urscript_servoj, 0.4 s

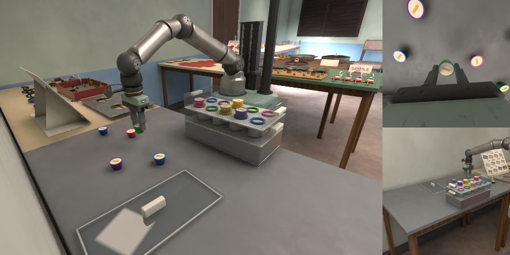R joints 17 54 36 68 -31 68 19, 691 17 90, 0 0 -100, -1 -100 0, 40. Torso joints 471. Base. Camera 1042 649 405, -64 -64 -43, -69 72 -4
servoj([0.3035, 0.9438, 0.6330, 1.1804, -0.5479, 1.1786, 0.3373])
rq_move(163)
set_torso([0.471])
set_base([0.000, 0.000, 0.0000])

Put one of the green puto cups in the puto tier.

servoj([0.3076, 0.7354, 0.6867, 1.3005, -0.4659, 1.2643, 0.3963])
rq_move(167)
